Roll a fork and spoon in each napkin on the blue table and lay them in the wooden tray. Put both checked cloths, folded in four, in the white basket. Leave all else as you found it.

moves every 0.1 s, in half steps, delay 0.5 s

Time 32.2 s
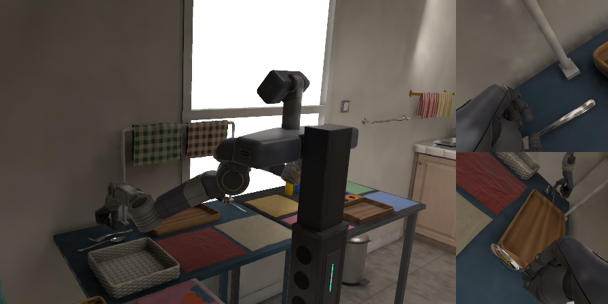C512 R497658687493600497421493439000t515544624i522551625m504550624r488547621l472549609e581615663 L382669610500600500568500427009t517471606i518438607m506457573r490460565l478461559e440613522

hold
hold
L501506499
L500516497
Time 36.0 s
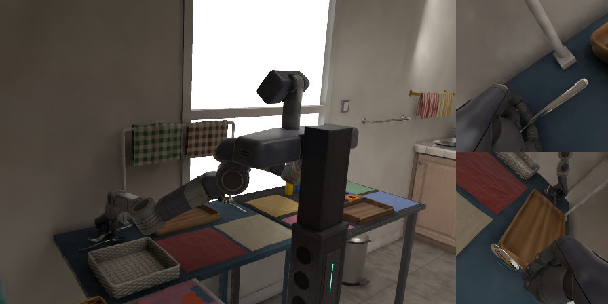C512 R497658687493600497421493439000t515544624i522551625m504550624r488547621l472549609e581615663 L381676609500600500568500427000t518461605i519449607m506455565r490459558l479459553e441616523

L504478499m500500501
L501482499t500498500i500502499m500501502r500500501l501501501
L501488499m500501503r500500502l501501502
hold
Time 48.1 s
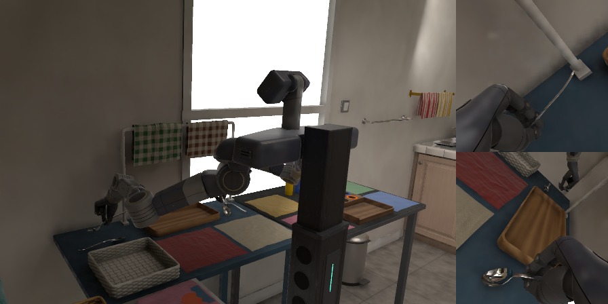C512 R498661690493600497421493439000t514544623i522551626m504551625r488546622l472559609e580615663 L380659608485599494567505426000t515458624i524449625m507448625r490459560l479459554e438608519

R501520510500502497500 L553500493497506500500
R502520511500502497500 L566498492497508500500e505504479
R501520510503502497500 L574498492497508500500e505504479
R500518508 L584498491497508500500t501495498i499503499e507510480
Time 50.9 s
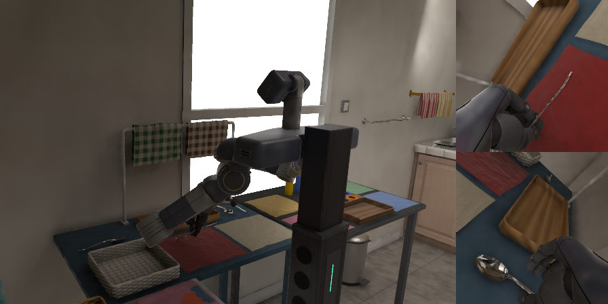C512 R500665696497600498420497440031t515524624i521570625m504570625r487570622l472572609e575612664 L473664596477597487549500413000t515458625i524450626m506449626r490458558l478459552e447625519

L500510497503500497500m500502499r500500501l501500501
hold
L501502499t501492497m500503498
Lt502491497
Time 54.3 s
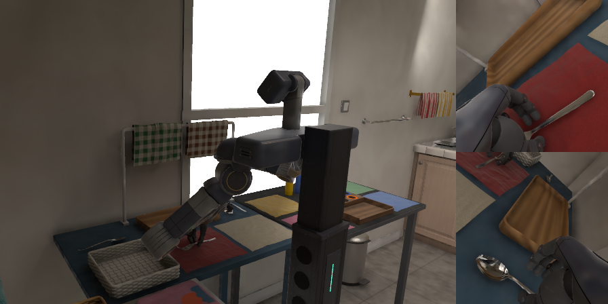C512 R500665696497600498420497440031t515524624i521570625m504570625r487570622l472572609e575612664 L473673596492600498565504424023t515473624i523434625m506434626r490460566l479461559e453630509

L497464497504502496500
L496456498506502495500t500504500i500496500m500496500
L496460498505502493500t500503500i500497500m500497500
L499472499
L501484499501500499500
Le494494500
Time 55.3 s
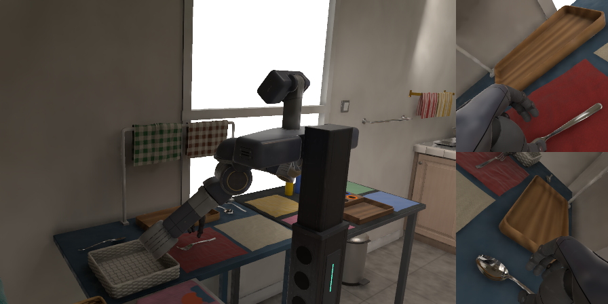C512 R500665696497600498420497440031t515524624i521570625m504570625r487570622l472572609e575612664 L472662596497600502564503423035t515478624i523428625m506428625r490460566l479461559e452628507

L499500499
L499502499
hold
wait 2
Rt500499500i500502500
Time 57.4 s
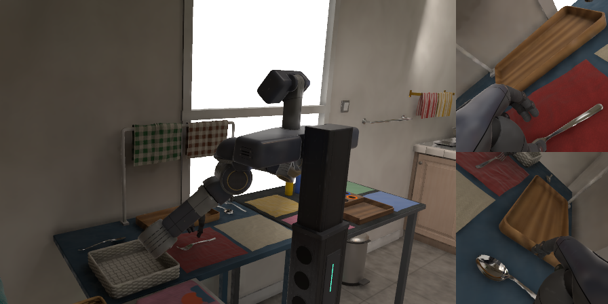C512 R500665696497600498420497440096t515488623i524606624m506606625r490540567l479539562e575612664 L472662596497600503564504423036t515478624i523428625m506427625r490460566l479461559e452627507

R508498488500502500500t500502500i500496501m500497500r500500499l500500499 L452482501t500502500m500499500
R509500486t500497499i500496500m500497500r500500502l500500501 L446490500i500499500
R511500485m500495500 L441496500t501502500i500499500m500498500
R511498485t500500499i500497499m500495500r500500501 L429500500500502500500e491474476
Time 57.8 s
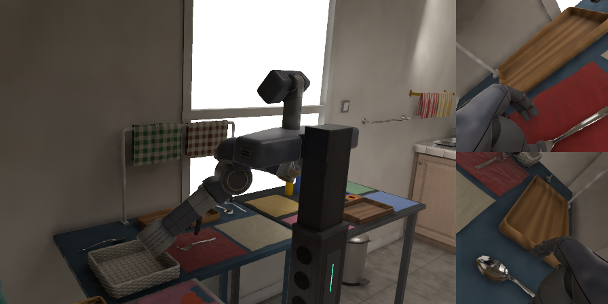C512 R500665696497600498420497440096t515492624i523602625m506602625r490540566l479539560e576612664 L468659596497600502564504423039t515480624i523426626m506426625r490460566l479461559e451626506

R511498485501500499500t500502500i500496500m500496500 L419500501500504500500i500498500e490472474
R511498485t500503500i500495500m500495500e516502499 L412500499e492472480
R511498485t500503500i500495500m500495500e516500499 L407500499500502500500t500501500m500499500
R511500485i500496500m500495500 L404498498500504500500
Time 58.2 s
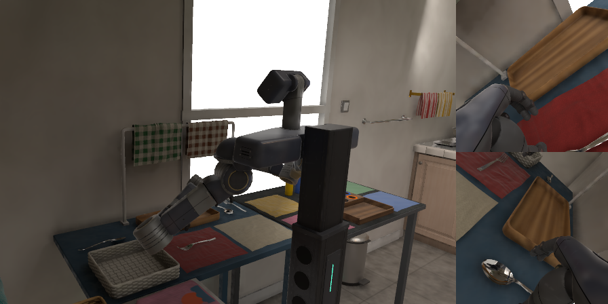C512 R501665694497600498420497441087t515497625i523599626m506600625r490540565l478539559e579615663 L458655597498600502564503423042t514482624i523425626m506425625r490460566l479461559e449621502

R511500485499502499500t500507500i500496500m500495500 L404500498500504500500t500502500i500499500m500498500
R509498486t500508500i500495500m500495500 L405500500500504500500
R509498489m500495500 L408500500501504501500t500502500i500498500
R509498489t500502500i500495500m500495500 L414500500501504501500i500499500
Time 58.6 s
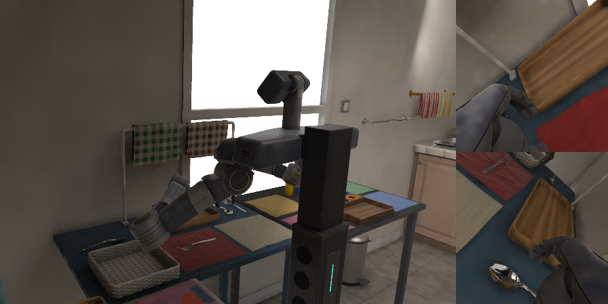C512 R503665691498600499420498441081t515498625i523594626m506594626r490540566l478539560e583616662 L440656597498600502563503422045t515483624i523423626m506423625r490460566l479461559e447616497

R506500489t500502500i500495500m501495500 L421502499500504500500i500499500m500499500e484482518
R505500493t500502500i500495500m501496500 L432500500i500499500e483482520
R504500496i500496500m500497500 L445500499501502501500t500502500m500499500
R504500496t500503500 L460500501i500499500m500499500
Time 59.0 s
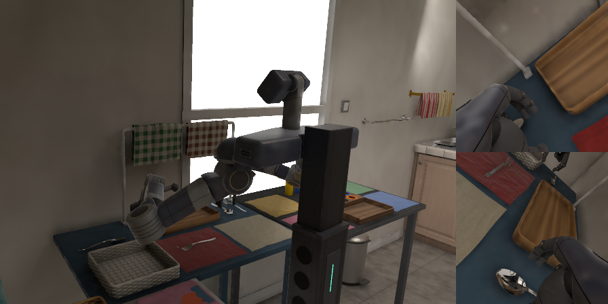C512 R505665687499600499419498441066t515506625i523588625m506587625r490540566l478539560e587618661 L416656597499600501560502420048t515484624i523422626m506421625r490460566l479461559e444609497

R503504497 L473504500
R503510497t500503500 L486512499
R503514497t500500499m500499500 L494522500500500500500
R501516499t500505499i500497499m500497499r500500499l501500499 L497534500
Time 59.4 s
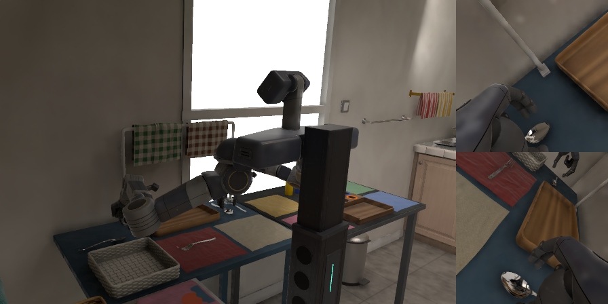C512 R506665686499600498419498441059t515508625i523583625m507582626r490540566l478539560e588619661 L401656597499600501558501418049t515485624i523421625m506421625r490460566l479461559e441606500

R501516499t500502500i501500500m500500499r500501500l501500500 L497544500
R501516499m500501500 L497548500e504518513
R501516499 L497544500e502514511
R501510499 L500534500
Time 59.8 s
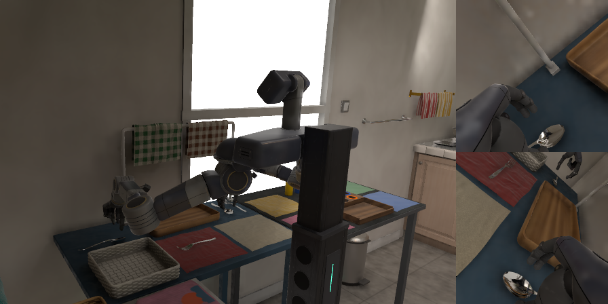C512 R507666685499600498419498441054t515511625i523581625m506580626r490540566l478539560e589620660 L394658598499600502557502418052t515487624i523420625m506420625r490460566l479461559e441607503

R501506499 L501522499
L501510499
hold
hold
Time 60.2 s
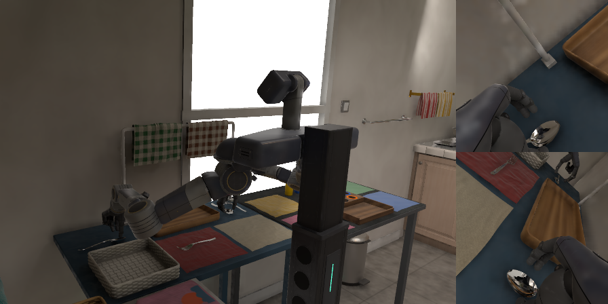C512 R507670685499600498419498441051t515514624i524580625m506579625r490540566l479539559e588621659 L393667598499600502557502418052t515487624i523420625m506420625r490460566l479461559e442611505

hold
hold
hold
L501496499
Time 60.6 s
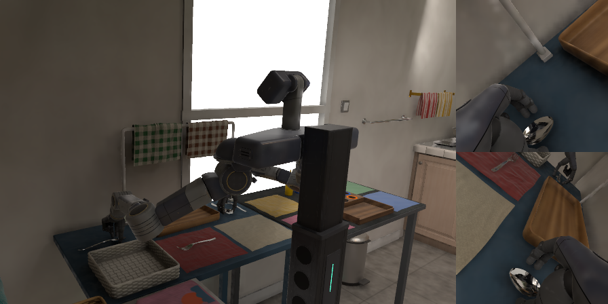C512 R507672685499600498419498441052t515514625i524580625m506580625r490541566l479539560e588622659 L393672598499600502557502418052t515487624i523420625m506420625r490460566l479461559e443613505

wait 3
R504500499
Rt500504500i500496500m500496500 Lt500495500i500504500m500504500
Rt500505500i500495500m500495500 Li500505500m500505500
Ri500495500m500495500 Lt500495500i500505500
Rt500505500i500495500m500495500 Lt500496500i500505500m500504500
Rt500504500i500495500m500495500 Lt500496500i500505500m500504500
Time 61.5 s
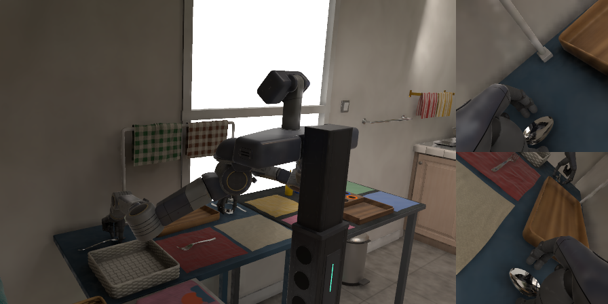C512 R507672685499600498419498441052t515514625i524580625m506580625r490541566l479539560e588622659 L393672598499600502557502418052t515487624i523420625m506420625r490460566l479461559e443613505

Rt500505500i500495500m500495500 Li500505500m500504500
Rt500505500i500495500m500495500 Lt500497500i500505500m500504500
Rt500505500i500495500m500495500 Lt500497500i500505500m500504500
Rt500505500i500494500m500495500 Lt500496500i500506500m500504500
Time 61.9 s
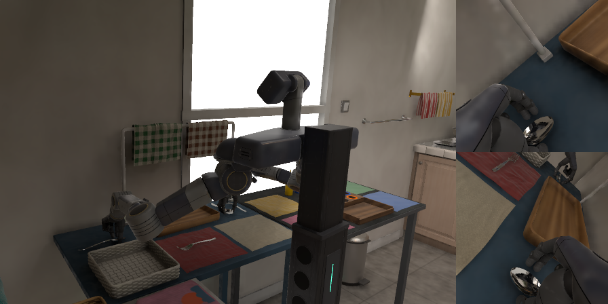C512 R507672685499600498419498441043t515518625i524576625m506576625r490541566l479539560e588622659 L393672598499600502557502418043t515483624i523425626m506424625r490460566l479461559e443613505

Rt500506500i500494500m500495500 Lt500496500i500506500m500504500
Rt500501500i500494500m500500499 Lt500496500i500506500m500504500
Ri500494500m500500499 Lt500496500i500506500m500504500
Ri500494500 Lt500501500i500502499m500504500
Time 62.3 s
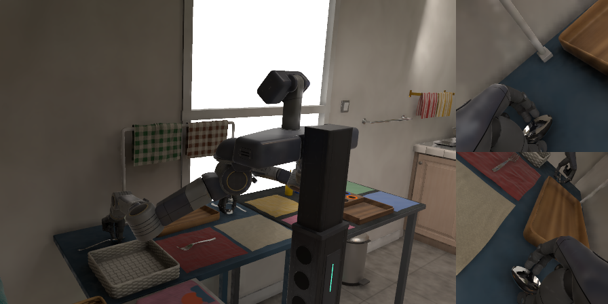C512 R507672685499600498419498441033t515522625i524570626m506570625r490541566l479539560e588622659 L393672598499600502557502418035t515479624i523430626m506429625r490460566l479461559e443613505

Rt500507499i499498499m500497500 L503498497m500505500
Rt501512497i499497498m500495499r500500498l500500498 Lt500498500i500503499m501500500
Rt501515496i498496497m500493498r500500497 Lt500493499i500504499m500501499r500500499l500500499
Rl500500497 Lt501489498i499506499m500502499r500500497l500500498
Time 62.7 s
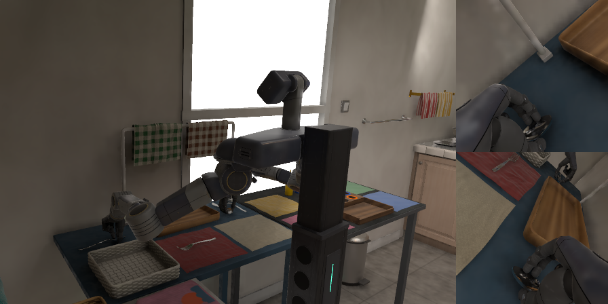C512 R507672685499600498419498441023t515527625i524563626m506566626r490541566l479539560e588622659 L393672598499600502557502418025t515476624i524437626m506434625r490460566l479461559e443613505

Ri499497499r500500497 Lt500497500i500501500m500503500r500500501l500500501
Rm500499500r500500497l501500498 Lt500497501i500502501m500503501r500500501l500500501
Rl501501498 Lm500503501
Rt500502500i500498500m500499500r500500497l501501498 Lt500496500i500503500m500504500
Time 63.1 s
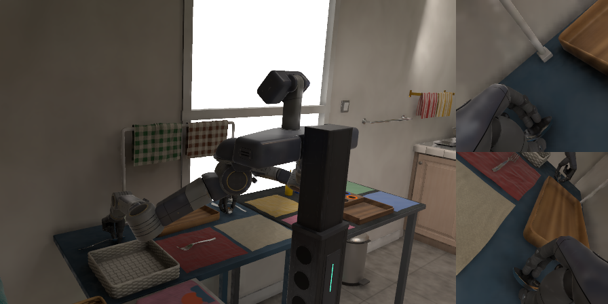C512 R507672685499600498419498441018t515530624i524560625m506565625r490541566l479539559e588622659 L393672598499600502557502418022t515476624i524439625m506438625r490460566l479461559e443613505

Rl500500498 Lt499500500i500499500m500505500
Ri500497500m500498500r499500497l500500498 Lt500495499i500502499m500502499
Rt500503499l500500498 Lt500492498i499503499m500503498r500499498l501499498
Ri500497499m500498500r500501498 Lr500500497
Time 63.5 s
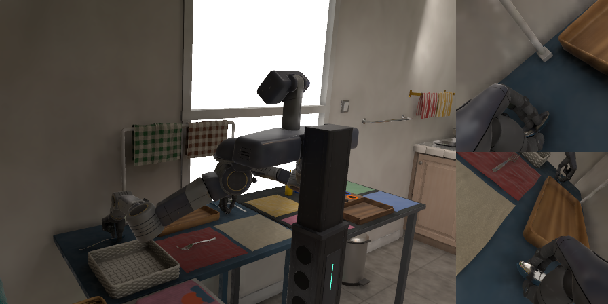C512 R507672685499600498419498441004t516539621i523557624m506560623r491540562l479539556e588622659 L393672598499600502557502418012t515469624i524443625m506440625r490460566l478461560e443613505

Rt501504499r500501498l500501498 Lm500501499l501500497
Ri500497499 Lm499501499r500500497l500500498
Rr499501499 Lt501493498i500504499m499502499r500500497l500500498
Rl500501499 Lt501492497m499503499r500500497l500500498
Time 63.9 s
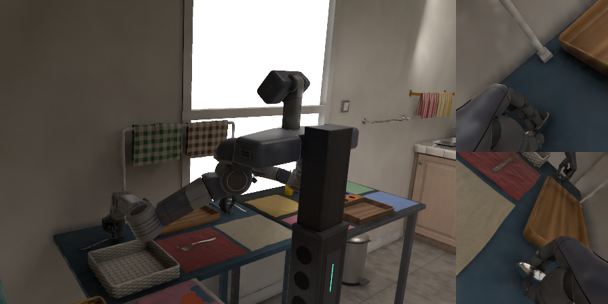C512 R507672685499600498419498441003t516539622i523556624m506559623r490540559l479540554e588622659 L393672598499600502557502418010t515468625i524444625m507443626r490460566l478461560e443613505

Rt500505499i499497499m500498500r500502499 Lt501491497i499505498m500503499r500500497l501499498
Lt501491497l501499498
Ri499496499 Lr500499497l500499498
R501496499t501505498 L503500500l500500498
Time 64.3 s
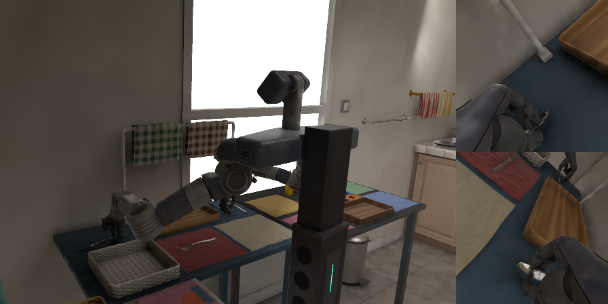C512 R507672685499600498419498441002t516540622i523556624m506558624r490541557l479541551e588622659 L393672598499600502557502418006t515465624i523445625m506443624r490460562l479461556e443613505

R501494499m500498499 L503496500
R503490500t501506498 L503490500m500504499r499499499l500499498
R501484499i499496499m500497499 L501484499
R501476499 L503478497r499499499
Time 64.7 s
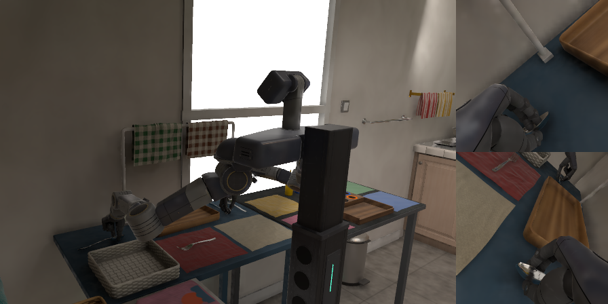C512 R507672685499600498419498441002t516540622i523556624m506558624r490543556l478542551e588622659 L393672598499600502557502418005t515464623i523445625m506444624r491460559l479460554e443613505

R501472499 L503472497i500505499r500499499
R503472497i500496499 L501472499
R503476497e502486509 L500478500r500499499
R501486499 L501486501t501493498m499504498
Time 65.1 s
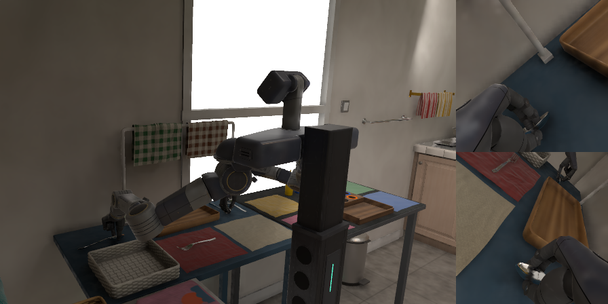C512 R507671685499600498419498441001t516540622i523555624m506557624r490543556l478542550e588622659 L393671598499600502557502418002t515463623i523446625m506445624r490459557l479459552e442613505

hold
hold
hold
R501494499 L503486497
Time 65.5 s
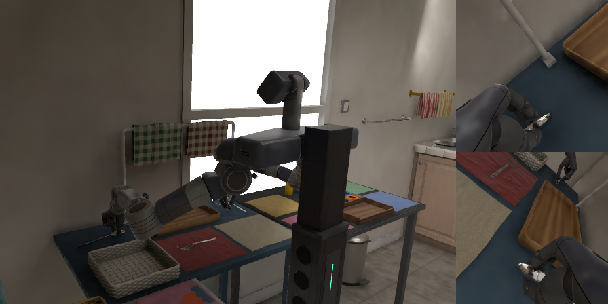C512 R507666685499600498419498441001t516540622i523555625m506557624r490543556l478542550e589620660 L393666598499600502557502418000t515461623i524447625m506445624r490458556l478458551e442611504

R503488497t502507498i499495498 L503472497
R504480496 L506456497e490474498
R506478495 L509450498
R507482493 L509454498
